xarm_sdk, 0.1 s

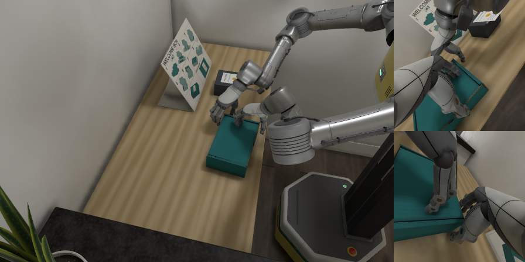R 650 -24 840, 8 9 -99, 66 74 12, 64, tips 12 11 134, 25 93 136, 7 90 135, -11 90 131. L 530 25 874, -6 4 -100, -91 40 7, 88, tips 10 0 134, 25 -102 135, 7 -106 135, -11 -103 131. Base. Camera 566 902 1806, 15 -64 -75, -97 -22 0
right.set_servo_cartesian([649.9, -24.4, 840.1, 173.1, -0.2, 138.5])
right.set_gripper_position(527)
right.move_thumb(12.0, 10.8, 134.4)
right.move_index(24.6, 92.5, 135.6)
right.move_middle(6.7, 90.0, 135.3)
right.move_ring(-11.5, 90.2, 131.1)
left.set_servo_cartesian([529.8, 24.5, 874.4, 175.9, 0.5, -113.6])
left.set_gripper_position(722)
left.move_thumb(10.3, 0.0, 133.6)
left.move_index(24.8, -102.2, 135.4)
left.move_middle(6.7, -106.3, 135.2)
left.move_ring(-11.3, -102.9, 131.1)
base.move(0.0, 0.0, 0.0)

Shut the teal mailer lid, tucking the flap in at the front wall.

right.set_servo_cartesian([657.8, -34.3, 860.8, 173.1, -0.2, 138.5])
right.set_gripper_position(426)
right.move_thumb(14.0, 20.8, 134.4)
right.move_index(24.6, 93.1, 135.6)
right.move_middle(6.7, 80.0, 135.3)
right.move_ring(-11.5, 79.2, 131.1)
left.set_servo_cartesian([527.9, 24.9, 904.4, 174.9, 0.3, -113.7])
left.set_gripper_position(593)
left.move_thumb(11.0, -6.7, 133.5)
left.move_index(24.8, -92.2, 135.4)
left.move_middle(6.7, -94.3, 135.2)
left.move_ring(-11.3, -92.9, 131.1)
base.move(-0.2, -0.1, 0.0)
